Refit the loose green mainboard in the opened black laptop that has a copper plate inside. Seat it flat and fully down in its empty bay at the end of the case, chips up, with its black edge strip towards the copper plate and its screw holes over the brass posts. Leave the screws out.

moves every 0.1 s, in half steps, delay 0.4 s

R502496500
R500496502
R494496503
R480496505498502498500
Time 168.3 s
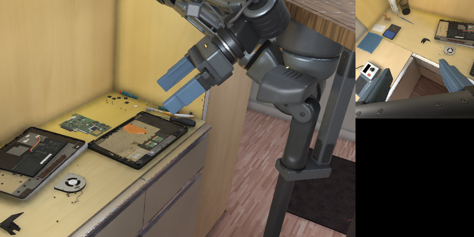C528 R507579426431571488486502599094e504540511

R465494509495506497500
R450492515495508495500e488542532
R434494522495508495500e489552538
R418496532493510493500e493562548
R406500546493512493500e496572555
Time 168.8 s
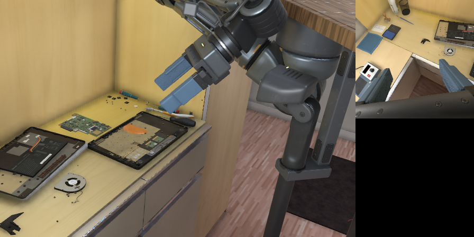C528 R504579427431572488487503599094e503542514

R394508564493516493500e501582561
R386516581493518493500e507588564
R381528600495520493500e513594565
R384542618497522490500e522598566
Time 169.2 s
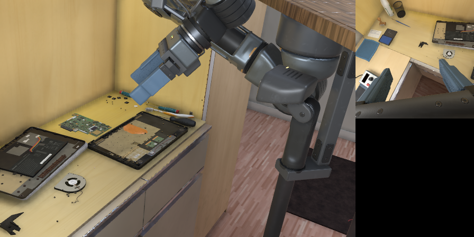C528 R488578432434575490494508599094e502556524

R388556635497522490500e529604560
R398570648499522490500e535606560
R412584658500524488500e542606553
R431596666502524486500e547602546
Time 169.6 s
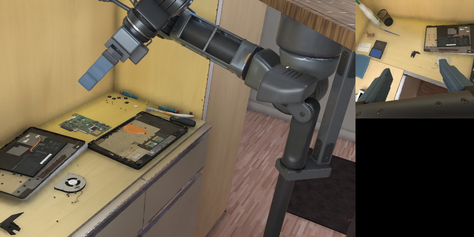C528 R462583451439579495508513599094e504576538

R449604663502522484500e552598541
R468610656502520484500e553592533
R485612646504518483500e550586523
R501606629504516483500e547576515
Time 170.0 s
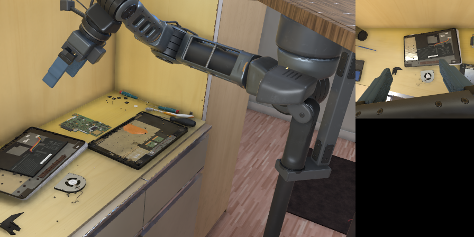C528 R441600483447584504526512596094e513598550

R510598610504512485500e542566510
R515586591502510486500e537556507
R519570572502508488500e531544504
R518550552503506492500e522532501
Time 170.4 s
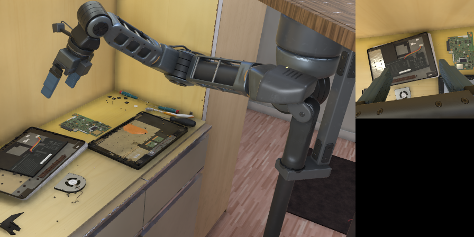C528 R434625516459591511540507591094e524617555

R513532533501504494500
R506514515
hold
hold
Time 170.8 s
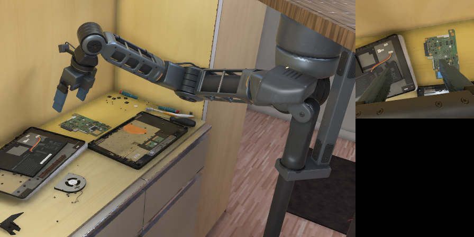C528 R437643535470594515547501588094e531627556

hold
hold
hold
R504492497
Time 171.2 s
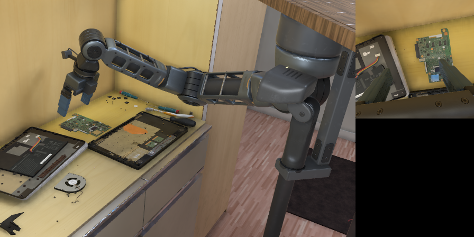C528 R438646538472595516548500588094e532628556

hold
R504494497
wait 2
R510506511e514496512
R517518522e530494524
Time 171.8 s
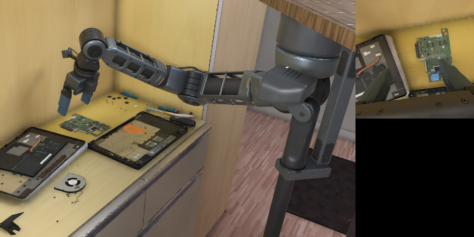C528 R438646538472595516548500588094e532628556

R525528535e540506523
R530538538e545522516
R532548542500502500500
R532552540
R524544529
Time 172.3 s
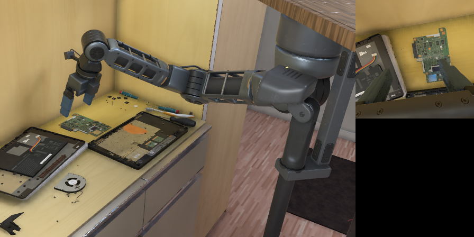C528 R440649541472595516548500588094e537628560

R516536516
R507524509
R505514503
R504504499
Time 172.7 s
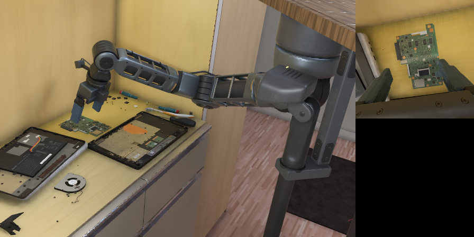C528 R446660550472595516549500587094e546634562

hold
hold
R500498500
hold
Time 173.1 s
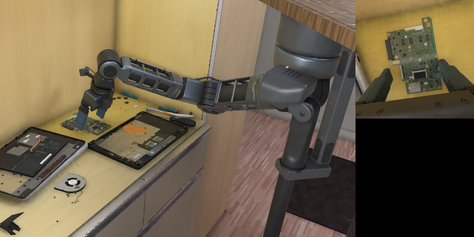C528 R448665551472595516549500587094e548637561

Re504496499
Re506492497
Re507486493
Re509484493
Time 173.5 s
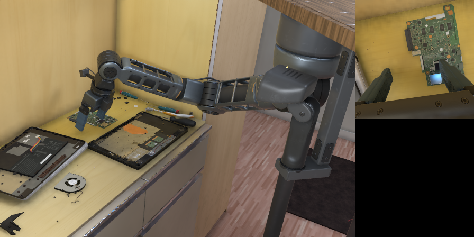C528 R448666552472595516549500587094e548637561

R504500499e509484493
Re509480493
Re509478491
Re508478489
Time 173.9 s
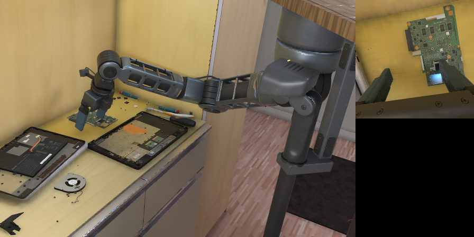C528 R448665552472595516549500587094e549634560

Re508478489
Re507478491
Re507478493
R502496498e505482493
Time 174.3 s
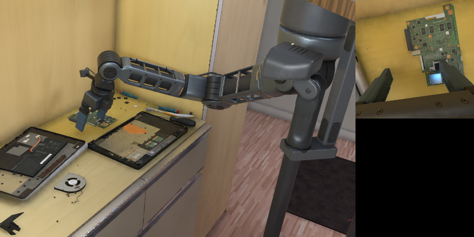C528 R448666552472595516549500587094e551630558

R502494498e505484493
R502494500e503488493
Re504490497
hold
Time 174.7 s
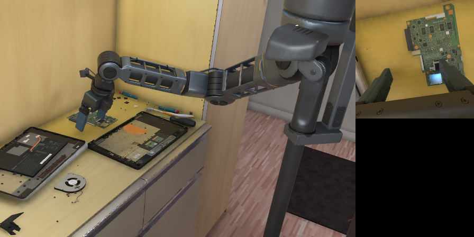C528 R448666551472595516549500587094e552625557

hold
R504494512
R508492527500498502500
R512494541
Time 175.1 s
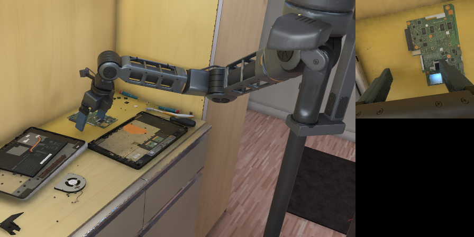C528 R448666552472595516549500587094e553623556

R515494548498498500500
R513496545
R511498537
R507500523
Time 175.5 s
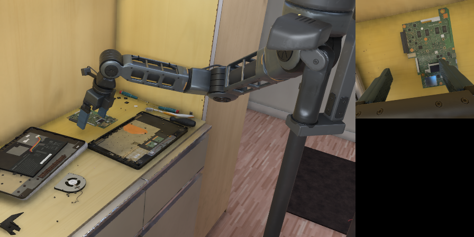C528 R449665557471594516548500588094e555622557

R506500515
hold
R502496502
R502496500
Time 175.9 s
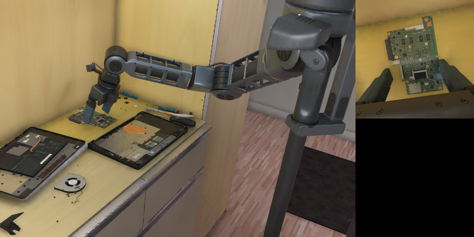C528 R451666565471595515548501588094e557621559

hold
hold
R502500498502500502500
R502504498
R502506500
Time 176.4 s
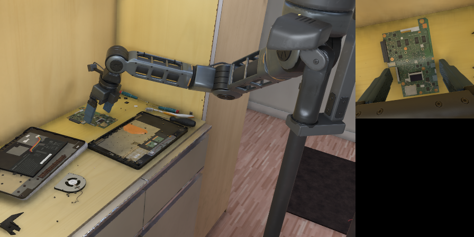C528 R451666566471595515548501588094e558621559

R502506500
R502504500
hold
R502498500
R502498498500500500492
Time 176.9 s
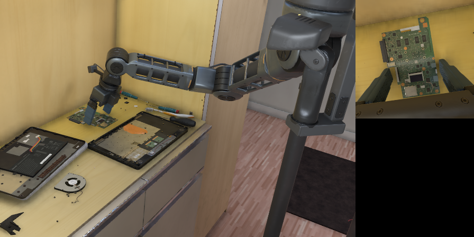C528 R451668566471594516548500588094e558622559

hold
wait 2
R502498500500500500492
R502498500500500500492
hold
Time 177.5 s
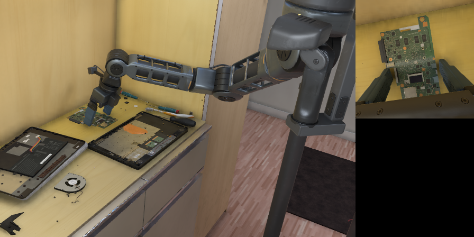C528 R451668566471594516548500588093e558622558

hold
R502498500500500500492
hold
hold
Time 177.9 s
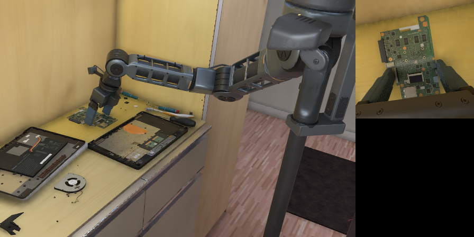C528 R451668566471594516548500588085e558622558

Re499488508
Re501468522
R502498498e500454530
Re499448533
Re496448531
Re494446529
Re492446525
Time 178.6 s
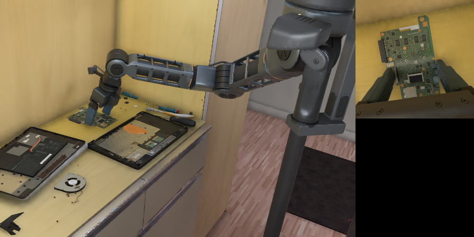C528 R451668566471594516548500588085e558617562

R504490499e495452521
R504476499
R516458500
R534450497
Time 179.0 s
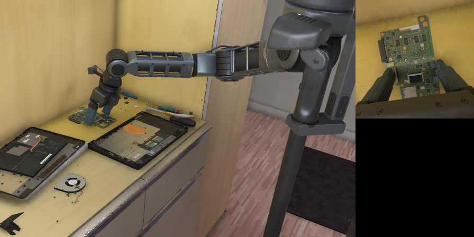C528 R451668566471594516548500588085e557605569

R502496500
hold
hold
hold
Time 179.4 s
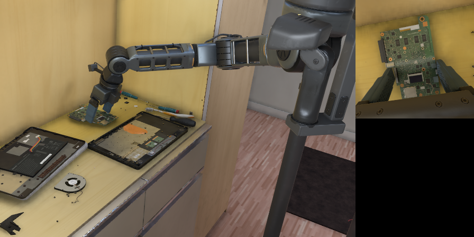C528 R452665565471594515548500588085e558600571

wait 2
Re501516494
R502494498e504536485
Re505550479
Re504554475
Re502554471
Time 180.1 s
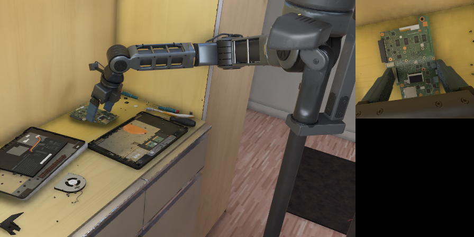C528 R452665565471594516548500588085e558602570

R502496500e501536478
Re499516490
hold
hold
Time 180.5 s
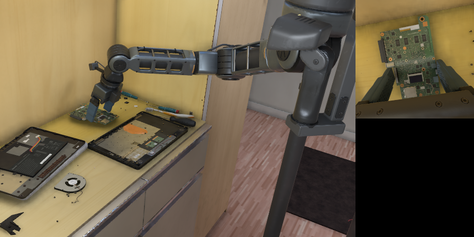C528 R452664565471594515548501588085e559613565

hold
R504486497
R506474497
R518462495
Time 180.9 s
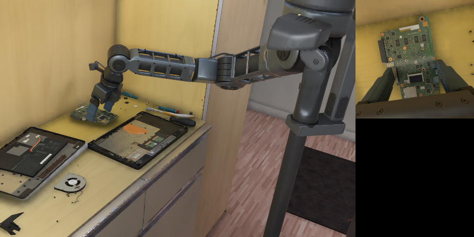C528 R452665565471594516548500588085e559615564

R531460493500500498500
R555466488
R577478485500502498500
R586488481499502496500
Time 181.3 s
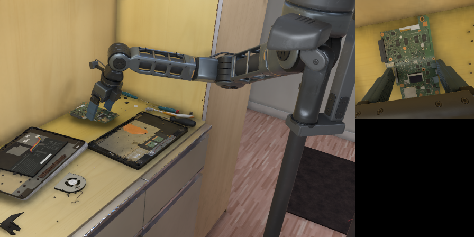C528 R453661565471594516548500588085e560614565

R586496481
R576498481
R564498483500500498500
R548498485
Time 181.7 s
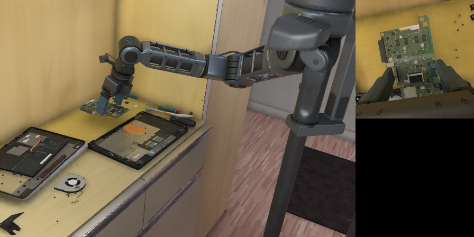C528 R466656562472595516548500588085e572615567

R535498489
R519498493
hold
hold
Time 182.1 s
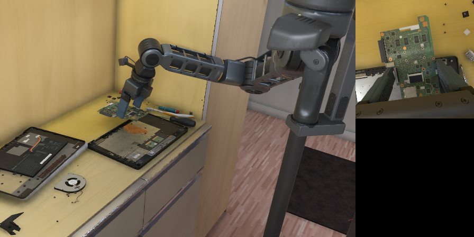C528 R481656559474595516548499588085e584618566

hold
hold
hold
R504494499e501492504
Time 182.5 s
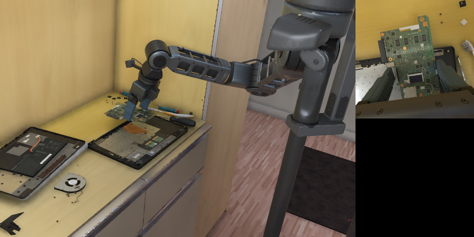C528 R484656558474595516548499588085e586619566

R508494501502500502500e508480511
R513494504505500503500e517466520
R519494505505498503500e526452527
R529496506503498504500e535440531
R541500506e539430531
R551506505e542424528
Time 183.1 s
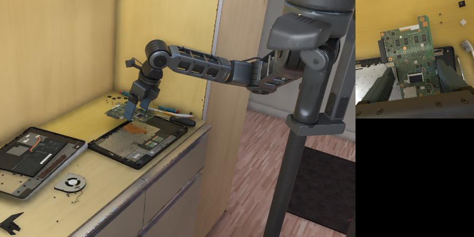C528 R485656558474595517548498588085e588615569

R557508504500502498500e542424524
R561510501498502498500e541428518
R555510500495502497500e534438513
R545506502495504497500e525452508
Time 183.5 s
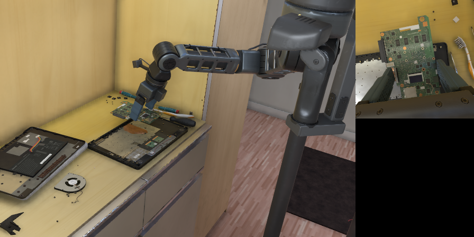C528 R492657560472594519548497588085e596600575

R529502502e517468506
R514498500
hold
hold
